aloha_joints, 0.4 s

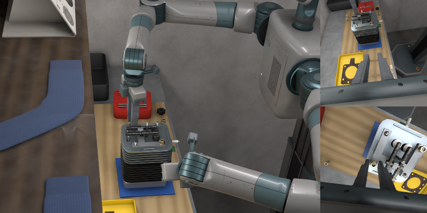R joints 88 23 -94 100 -93 86 -116, 586 -56 235, -1 0 -100, -23 97 0, 25. L joints 79 78 -82 109 -52 67 -68, 502 323 326, 0 -71 -71, -100 0 0, 24. Torso joints 885. Base. Camera 796 1455 1394, -16 -80 -58, -99 15 6
[1.381, 1.354, -1.423, 1.903, -0.912, 1.176, -1.183, 0.19, 1.531, 0.402, -1.635, 1.744, -1.616, 1.502, -2.031, 0.20, 0.885, 0.000, 0.000, 0.000]

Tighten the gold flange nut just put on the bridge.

[1.380, 1.354, -1.423, 1.903, -0.912, 1.176, -1.184, 0.19, 1.528, 0.401, -1.630, 1.741, -1.616, 1.508, -1.995, 0.00, 0.885, 0.000, 0.000, 0.000]
